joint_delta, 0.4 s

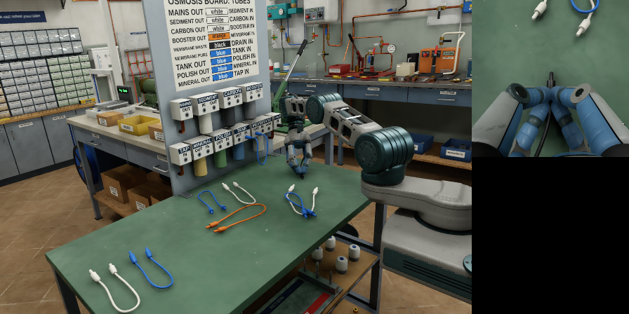R joints -9 30 66 41 41 111 -65, 584 -101 26, -41 41 -81, 91 11 -41, 6, tips 0 -10 159, 11 0 159, 0 15 158, -15 0 157. Torso joints 579. Base. Camera -133 903 538, 69 -64 -34, -70 -71 -8

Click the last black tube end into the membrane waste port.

R485534428582483492500494t500511495i485500492m500487494r514500494 B500500500
